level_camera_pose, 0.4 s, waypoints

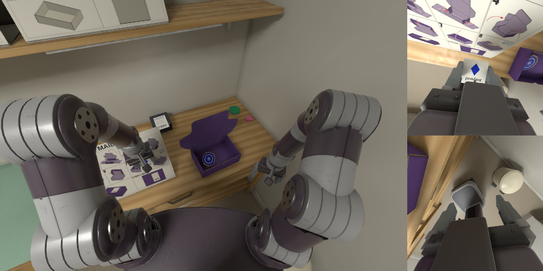R 281 688 295, 0 100 0, 94 0 -33, 94. L -249 610 325, -3 99 13, 89 -3 45, 53. Base. Head 0 52. Camera 824, 0 79 61, 100 0 0
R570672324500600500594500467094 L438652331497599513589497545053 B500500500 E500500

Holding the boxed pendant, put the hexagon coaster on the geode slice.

L438652332497599513589497545044 B552463629
